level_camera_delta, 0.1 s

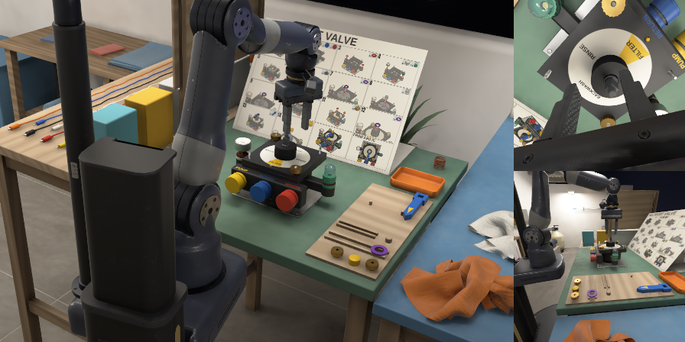R 124 673 1477, 0 100 1, -86 0 -51, 43. Base. Camera 870, 2 48 88, 100 -4 0

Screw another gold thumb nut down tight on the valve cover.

R519523447500471500500 B500500500
